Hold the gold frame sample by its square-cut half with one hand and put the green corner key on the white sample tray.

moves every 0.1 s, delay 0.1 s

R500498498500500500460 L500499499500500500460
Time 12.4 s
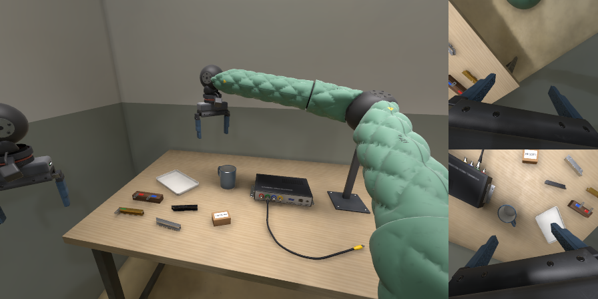C522 R490560434500600500413500450110e602523376 L387579342500600500413500450110e319540237

R496499495500499500460 L501499501500501500460
R490501491501498501460 L502498505501502500460
R480504484502496502460 L504498511502503500460
R470508476502493503470 L507498518502504500462
R463511470503491504500e481502508 L509499525503506501500
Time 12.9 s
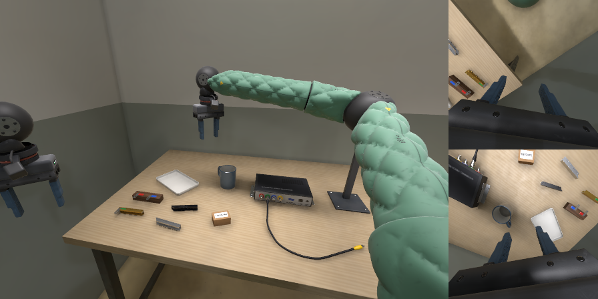C522 R484561430498600501415499447042e600524377 L388579346500600501412501453057e320540239

R460513469503490504500e479502508 L511500531504509501500
R458514467503489505500e477503509 L513501535504511501500
R457516467503489505500e476507510 L513504536504511501500
R458517468504489506500e476508510 L513507535505511501500
R459519468504488506500e475509510 L512511534506512501500
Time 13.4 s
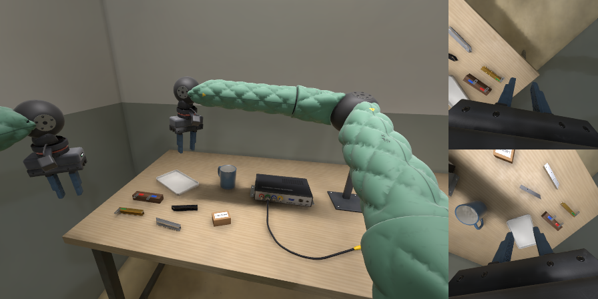C522 R463570414490599506427496432040e593525380 L394580363499600507405501468032e325541253

R459521469504487506500e474510510 L512514533506513500500
R459523470504486506500e473512510 L511517530505512501500
R460526472504486507500e474516510 L509521527505512501500
R461529474504485507500e475518510 L509524525506513501500
R464532476505484507500 L507526521506513501500
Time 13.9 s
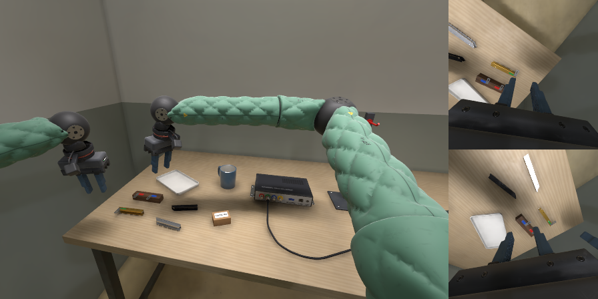C522 R443582399477597509446495416040e582529384 L400590380500599516400502490032e331545264

R466534479505484508500 L506528516506512501500
R470536482505484508500 L504529512505511500500
R474536487505484507500 L503527510504510500500e502519505
R481532492504486506500 L502521507504507500500
R487527495504488506500 L502517504503506501500
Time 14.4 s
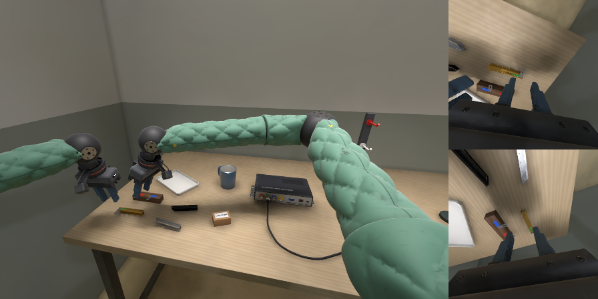C522 R426603391462592508474498403040e573542388 L403606388504597524401501511032e333556268

R492521497503491505500 L501514501502504501500
R495514498502494503500 L501508501501503500500
R497507499501497502500 L500504499
L500501499501501500500
hold
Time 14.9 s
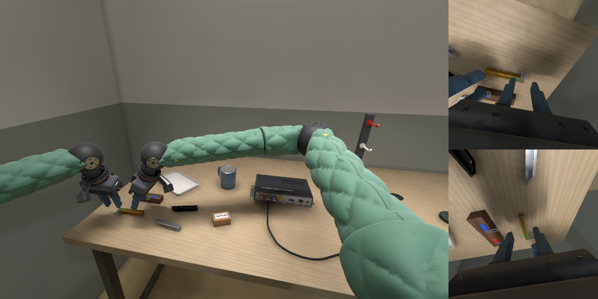C522 R423610390457590507484500401040e573547388 L403611389504597525401500516032e333559268

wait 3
R500498498 L500498498
L500497498
hold
R500498498
hold
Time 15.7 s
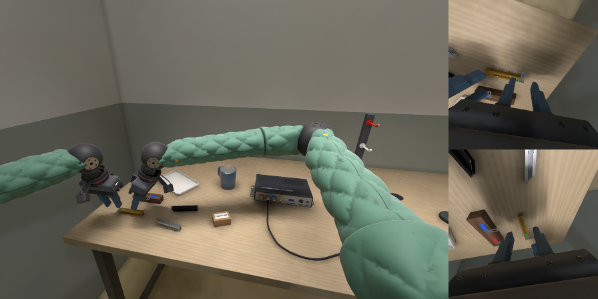C522 R424610390457590507483500401040e573547388 L403610389504596526401500516032e332559268

hold
R499501499 L500501498
R498505499 L500505498
R498511499500499499500 L500510498
R498516499e491509502 L500513498
R499517499e492509502 L500513498499500500500
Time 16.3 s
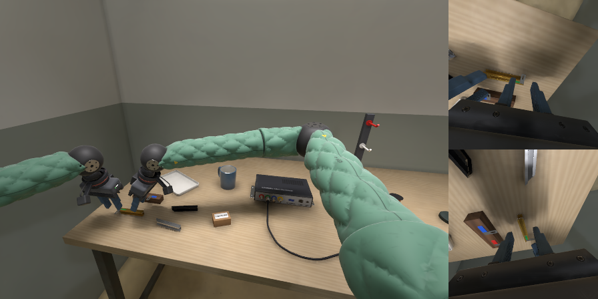C522 R423613390457590507484500401040e572549389 L403613388504596526401500516032e332560268

R499514499e493509501 L501511498
R500509499 L501508499e502507503
R500507499 L501507498e502506503
hold
L500501498
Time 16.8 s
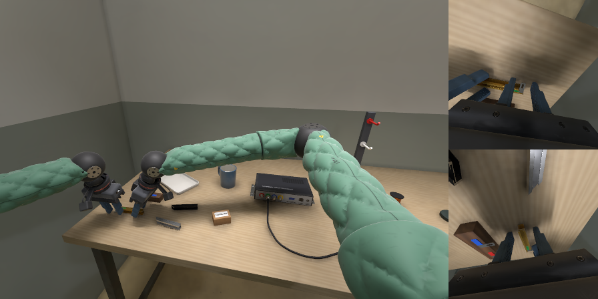C522 R423618390457590507484500401040e571549389 L403618388504597525401500516032e332562268

R500499499500500500460
hold
hold
hold
hold
hold
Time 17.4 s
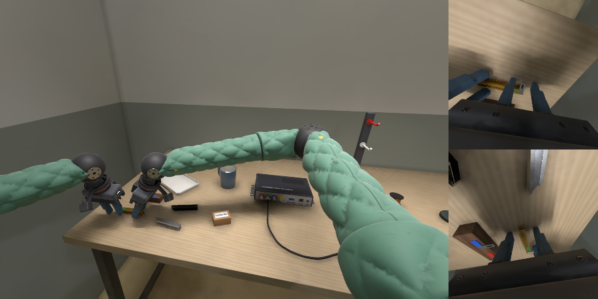C522 R423619390457590507484500401040e571550389 L403618388504597525401500516032e332562268

hold
hold
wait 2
L500499499501500500468
hold
hold
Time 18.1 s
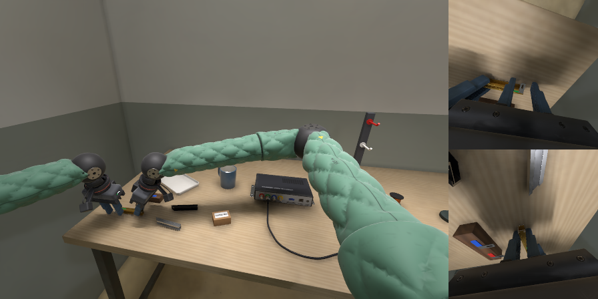C522 R423619390457590507484500401013e571550389 L403618388504597525401500516032e332562268

hold
hold
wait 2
L499498499
L497498499
L494498500
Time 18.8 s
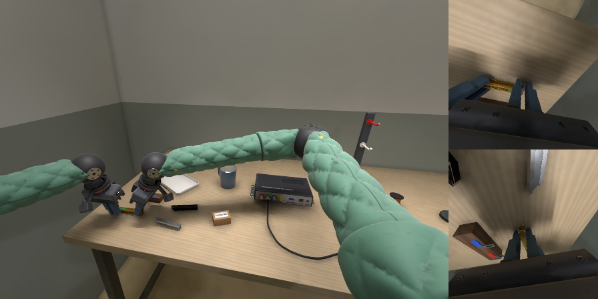C522 R423619390457590507484500401013e571550389 L403618388504597526401500516009e332562268

L492499500
L491499500
L489499501
L488498501
L488498501
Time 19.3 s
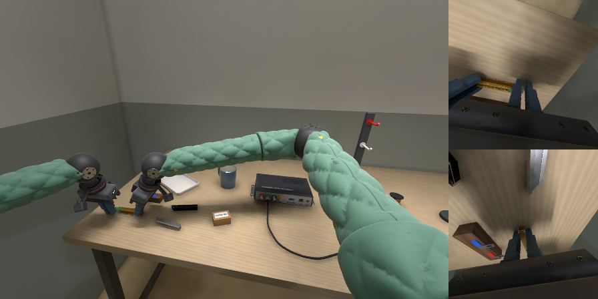C522 R423619390457590507484500401013e571550389 L398619389504597526401500516009e331562266

L491498500
L494499500
hold
hold
hold
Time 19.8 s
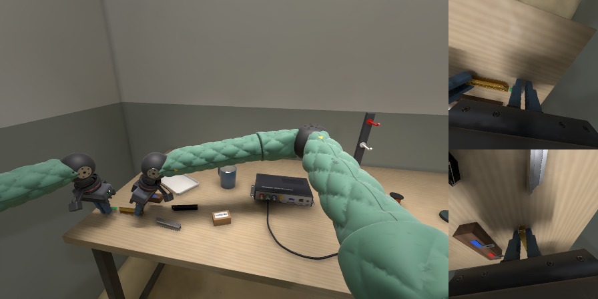C522 R423619390457590507484500401013e571550389 L395619389504597526401500516009e331563265

L500490500
L499480502
L498469512e508488514
Re495504501 L500464524e515484524
L509466537499500500500
L519476544497500500500
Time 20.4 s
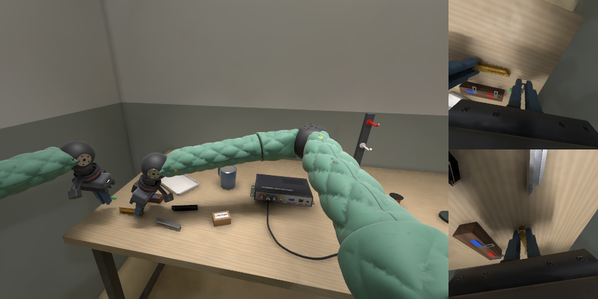C522 R423620390457590507484500401013e571550389 L395608395504597526401500516009e333558269

L529484546496500501500
L536489545496500501500e548496555
L540495542497500501500e550498552
L542498539497499501500e553499550
L543503535497499501500e554503546
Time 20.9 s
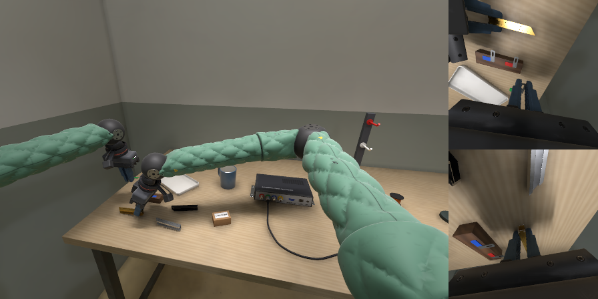C522 R423620390457590507484500401013e571550389 L411601419504598518401501517009e357552296

L546505533496500501500e558505544
L543508528497500501500
L541511524497500501500
L535514518497500501500
L530516514497500501500
